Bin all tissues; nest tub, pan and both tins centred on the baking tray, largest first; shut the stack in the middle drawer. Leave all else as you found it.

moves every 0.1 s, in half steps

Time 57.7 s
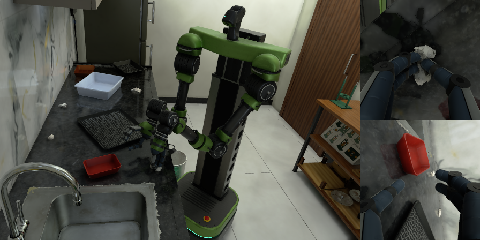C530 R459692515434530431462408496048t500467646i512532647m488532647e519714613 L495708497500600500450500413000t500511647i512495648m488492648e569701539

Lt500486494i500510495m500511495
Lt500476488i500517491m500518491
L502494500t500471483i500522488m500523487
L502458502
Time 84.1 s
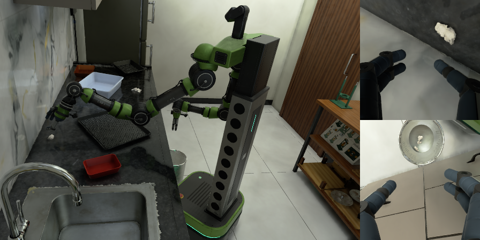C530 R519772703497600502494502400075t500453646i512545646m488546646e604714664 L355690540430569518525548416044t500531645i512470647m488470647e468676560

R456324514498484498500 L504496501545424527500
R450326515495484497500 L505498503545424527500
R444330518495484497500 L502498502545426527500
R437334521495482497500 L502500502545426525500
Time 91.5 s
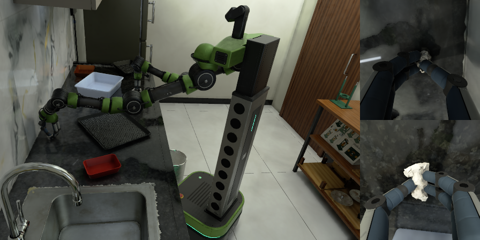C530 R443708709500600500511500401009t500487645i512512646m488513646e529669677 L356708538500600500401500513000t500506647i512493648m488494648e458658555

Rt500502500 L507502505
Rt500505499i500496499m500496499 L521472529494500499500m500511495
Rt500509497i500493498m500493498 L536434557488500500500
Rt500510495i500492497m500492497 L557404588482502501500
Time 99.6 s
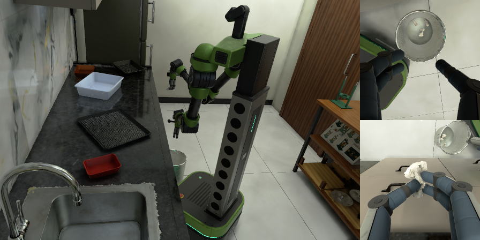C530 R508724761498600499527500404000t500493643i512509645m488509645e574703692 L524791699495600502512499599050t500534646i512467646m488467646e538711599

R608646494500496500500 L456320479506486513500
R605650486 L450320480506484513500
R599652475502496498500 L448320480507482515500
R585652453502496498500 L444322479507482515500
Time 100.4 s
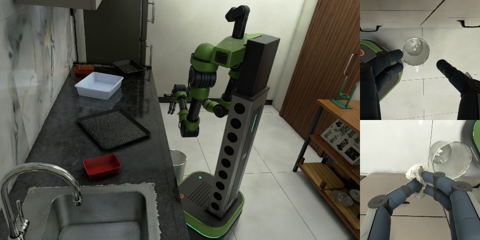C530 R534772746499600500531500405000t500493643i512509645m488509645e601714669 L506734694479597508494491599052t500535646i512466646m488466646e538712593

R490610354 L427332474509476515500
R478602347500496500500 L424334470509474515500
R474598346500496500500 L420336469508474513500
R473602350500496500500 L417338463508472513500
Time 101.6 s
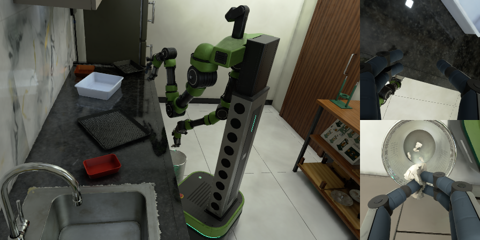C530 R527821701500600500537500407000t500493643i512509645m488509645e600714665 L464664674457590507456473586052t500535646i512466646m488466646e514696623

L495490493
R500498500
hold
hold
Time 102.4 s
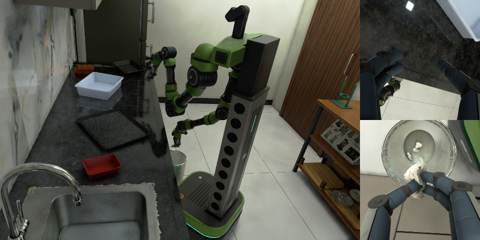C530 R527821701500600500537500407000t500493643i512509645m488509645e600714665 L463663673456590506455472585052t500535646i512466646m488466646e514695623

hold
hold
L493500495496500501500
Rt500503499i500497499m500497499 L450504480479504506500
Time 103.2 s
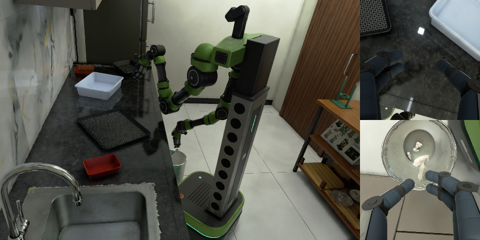C530 R526821701500600500537500407018t500482645i512517646m488517646e600714665 L440665665449583479462500593052t500535646i512466646m488466646e505691623

R506496497t500483500i500516500m500517500 L339510424425526511500
R529486481500494500500t500485500i500515500m500515500 L344510415424532507500
R558478460502486502500 L347510408426536504500
R587486439500480502500t500497500 L353510399425540500500
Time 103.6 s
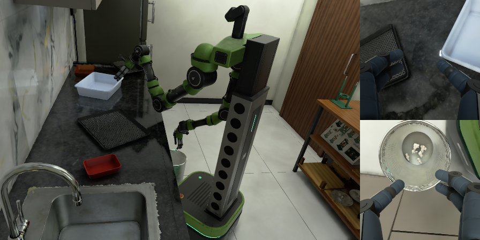C530 R531819697500600500540500408049t500466645i512532647m488532646e605714664 L414666651440567457478538590052t500535646i512466646m488466646e495687621

R605500425500476500500 L360508390427546498500
R612508420498472498500 L366508381426550496500
R614510420498470498500 L373510373428554494500
R616508420500470500500 L382510366430556494500
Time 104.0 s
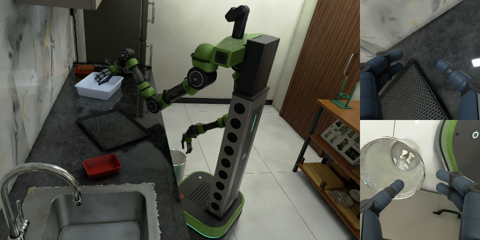C530 R549820684500600500554500416050t500466645i512533647m488533646e624713660 L391668632428549451501572570052t500535646i512466646m488466646e486685613

R611508424500474500500 L393508356430558492500
R582506446500482502500 L403508348431560489500
L413508342433562487500
L422510339435564485500
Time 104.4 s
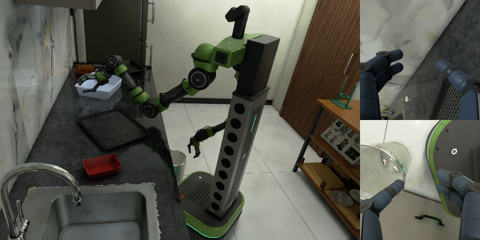C530 R561821676500600500562500421050t500466645i512533647m488533646e638709664 L375669608416536461524591534052t500535646i512466646m488466646e481686601

R504500497 L431510333436564482500
L443510329438564480500
L454508325437564478500
L466508321439564476500
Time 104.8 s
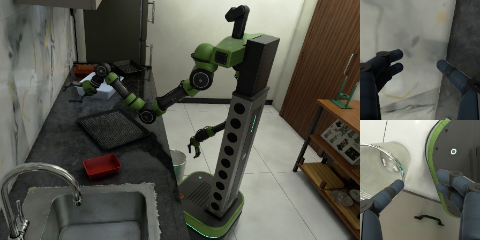C530 R561821676500600500562500421050t500466645i512533647m488533646e638709664 L364671581409535480538592490052t500535646i512466646m488466646e477687586

L473510318439564474500
L483512316440564472500
L491514317440562470500
L504516317442560467500
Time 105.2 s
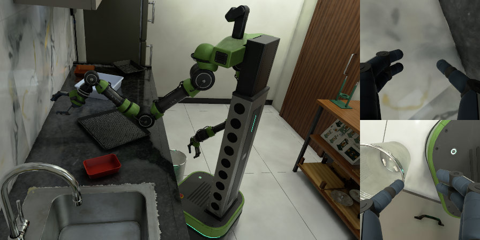C530 R561821676500600500562500421050t500466645i512533647m488533646e638709664 L360673552411546499540575447052t500535646i512466646m488466646e474685570

L512516317443560463500
L520518320444558459500
L527520321446556456500
L537524325449554452500
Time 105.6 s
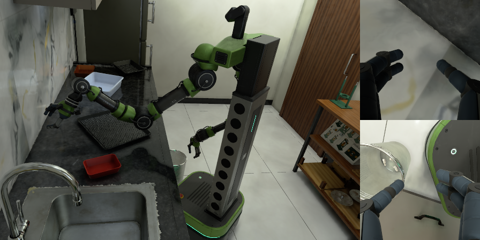C530 R561821676500600500562500421050t500466645i512533647m488533646e638709664 L363677522425566509530546417052t500535646i512466646m488466646e471678555

L544528328451552447500
L553534333454552443500
L556542340455550439500
L557556357460548434500
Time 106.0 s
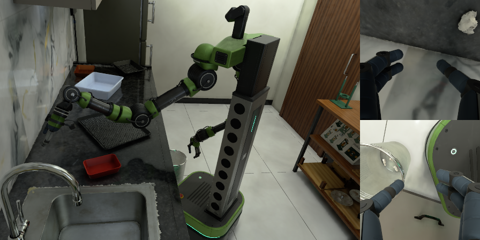C530 R561821676500600500562500421050t500466645i512533647m488533646e638709664 L371684495452588507513515402052t500535646i512466646m488466646e468668542

L553564382465544435500
L540550422476530451500
L524528461487518472500
hold
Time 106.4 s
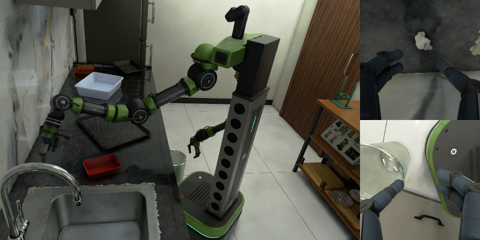C530 R561821675500600500562500421050t500466645i512533647m488533646e638709664 L377692482477597501498501400052t500535646i512466646m488466646e465659536

hold
hold
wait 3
L501496504
hold
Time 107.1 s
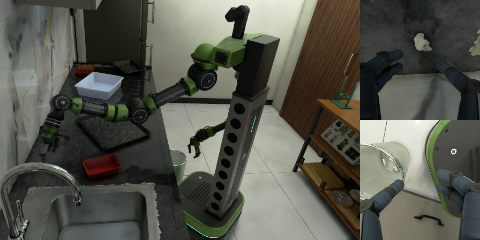C530 R561821676500600500562500421050t500466645i512533647m488533646e638709664 L377692482478598501498500400052t500535646i512466646m488466646e465659536

hold
hold
hold
L504528499498480502500t500498500i500501500m500501500
L506556499498464502500t500494499i500504500m500504500
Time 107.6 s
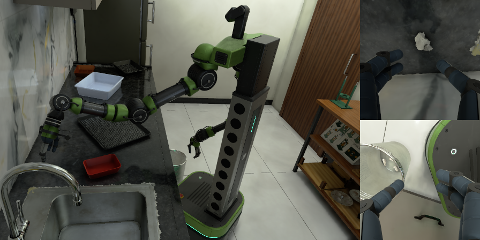C530 R561821676500600500562500421050t500466645i512533647m488533646e638709664 L377693482478597500499500400052t500535646i512466646m488466646e465659537

L506574501500460500500t500497499i500502500m500502500
L504568499500472500500t500494499i500505500m500505500
L500556500500484500500t500499500i500501500m500501500
L500548500t500496500i500504500m500504500
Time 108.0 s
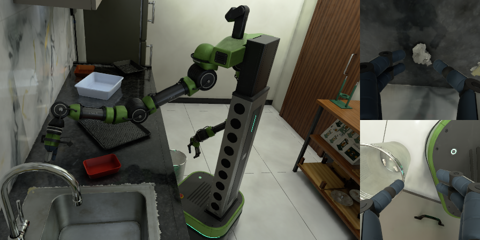C530 R561821676500600500562500421050t500466645i512533647m488533646e638709664 L377704482478597496518500402042t500529645i512470646m488470646e464659538

L500532500t500497501i500505500m500505500
Lt500496501
Lt500496500i500504500m500505500
L502508500t500495500i500504500m500505500
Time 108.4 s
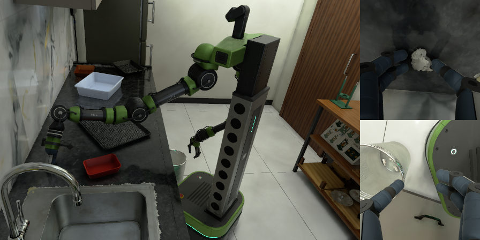C530 R561821676500600500562500421050t500466645i512533647m488533646e638709664 L377708482478597496519500402035t500525646i512473646m488475646e464658538

Lt500495500m500505500
Lt500495500i500504501m500505500
Lt500495500m500505500
Lt500495500m500505500
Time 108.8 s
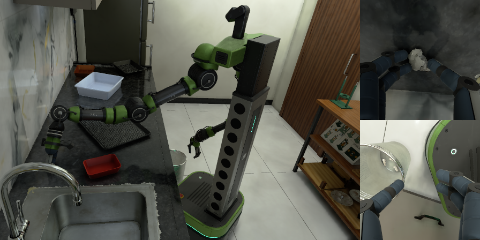C530 R561821676500600500562500421050t500466645i512533647m488533646e638709664 L377708483478597496519501402025t500519645i512473646m488481646e464658538

Lt500495500i500499500m500505500
Lt500495500m500505500
Lt500495500m500505500
Lt500495500i500499501m500505500
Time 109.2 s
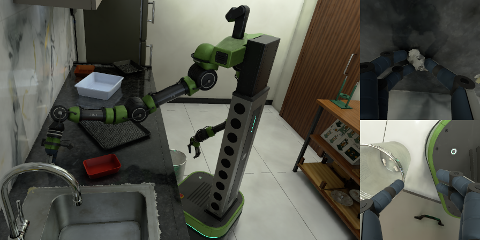C530 R561821676500600500562500421050t500466645i512533647m488533646e638709664 L377708482478597496519501402018t500514646i512472645m488486647e464658538

Lt500495500i500498501m500506500
Lt500494500m500506500
Lt500494499m500507499
Lt500494499m500507499
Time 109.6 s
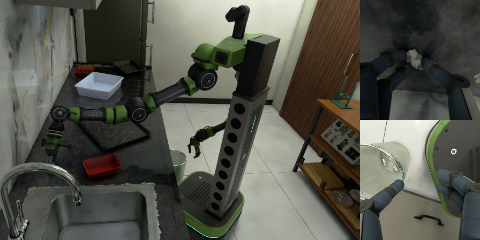C530 R561821676500600500562500421050t500466645i512533647m488533646e638709664 L377708482478597496519501402011t500509646i512471645m488490648e464658538

Lt500494499m500508499
Lt500494500m500508499
Lt500498499i500499501m500505498
Lt500493496i500504500m500509496
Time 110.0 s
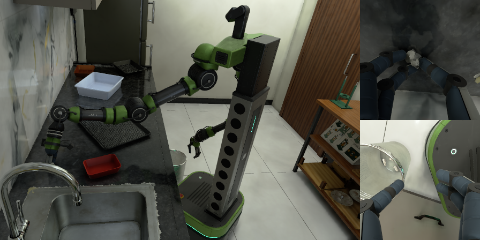C530 R561821676500600500562500421050t500466645i512533647m488533646e638709664 L377708482478597496519500402008t500506647i512471646m488491649e464658538

Lt500488494i500508499m500513494
L504500501t500486493i500510499m500514494
L517470507
L535434514
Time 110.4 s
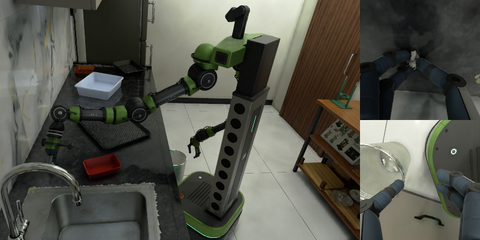C530 R561821676500600500562500421050t500466645i512533647m488533646e638709664 L377707483478597496519500402001t500502644i512478645m488490649e464659538

L557406527t500492497i500502500m500514494
L575398536t500493497m500514494
L586402542t500492497i500501500m500515494
L586412540t500490495i500503499m500516493
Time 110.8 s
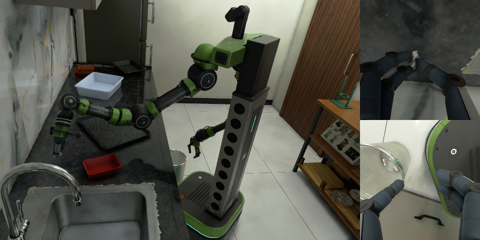C530 R561821676500600500562500421050t500466645i512533647m488533646e638709664 L387693487477597495519500402000t500502644i512479645m488490649e469670541

L566436529m500517493
Lt500490495
hold
Lt500492496i500501500m500516493
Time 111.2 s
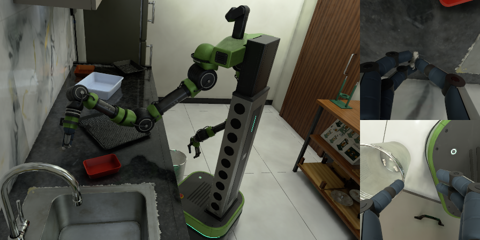C530 R561821676500600500562500421050t500466645i512533647m488533646e638709664 L395685490477597496519500402000t500501644i512480645m488489650e472674542

Lt500496499i500498501m500513495
Lt500497499i500497501
hold
Lt500495498
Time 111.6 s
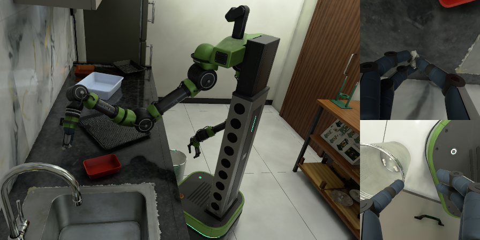C530 R561821676500600500562500421050t500466645i512533647m488533646e638709664 L395685490478597496519500402002t500502645i512477646m488490650e472674542

L504496499i500501500
Li500501500
hold
hold
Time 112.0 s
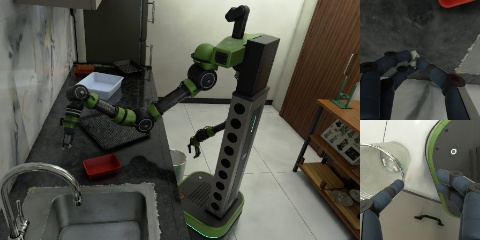C530 R561821676500600500562500421050t500466645i512533647m488533646e638709664 L395685490478597496519500402002t500503646i512477646m488490649e472674541

hold
B499497503
B498491508
R502500500 B497483516
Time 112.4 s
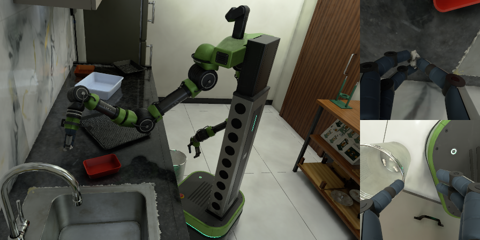C530 R562821676500600500563500422050t500466645i512533647m488533646e639709665 L398685489478597496520500402002t500503646i512477646m488490649e474674541

B496475523
B495468529
B495462535
B494456541
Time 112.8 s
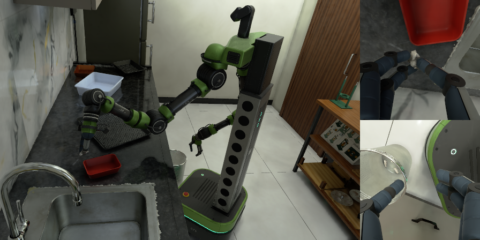C530 R565821684500600500570500428050t500466645i512533647m488533646e643709678 L419685482478597494529500404002t500503646i512477646m488490649e488674541

B493450547
B493445552
B493440556
B492435560
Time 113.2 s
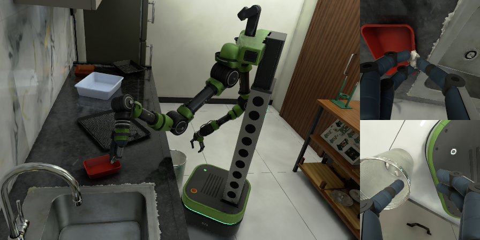C530 R570821696500600500580500440050t500466645i512533647m488533646e647709701 L456685475480597490543500410002t500503646i512477646m488490649e513674543

B491432564
B492429567
B492427569
B491425570
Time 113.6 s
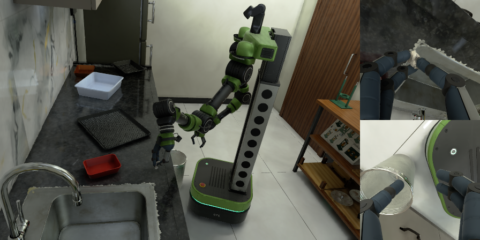C530 R573821713500600500590500456050t500466645i512533647m488533646e647709732 L504685474482597487560500420002t500503646i512477646m488490649e546674552

B491424571
B492424571
B492424571
B491426570
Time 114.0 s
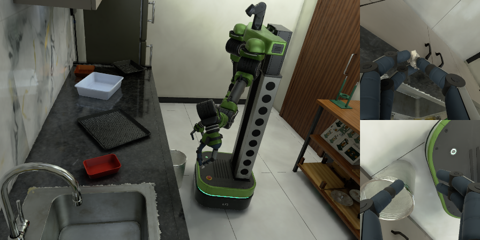C530 R572821731500600500597500475050t500466645i512533647m488533646e641709764 L553685483485597483575500433002t500503646i512477646m488490649e579674568

B491428568
B492431565
B492434562
B492438558
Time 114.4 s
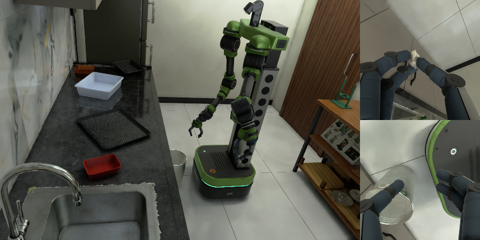C530 R568821746500600500600500494050t500466645i512533647m488533646e630709793 L596685499488597481586500448002t500503646i512477646m488490649e606674588

B493442554
B493447550
B494453545
B494459539
